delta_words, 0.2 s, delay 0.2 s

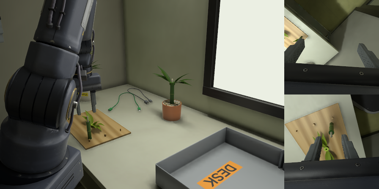R -199 317 745, 1 100 0, -93 1 -36, 40. L -536 80 823, 0 100 0, -97 0 23, 110. Base. Camera 1110, -1 34 94, 100 2 0

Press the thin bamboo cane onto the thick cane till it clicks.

R down 12 near 1 tipaway 0 L right 0 B500500500
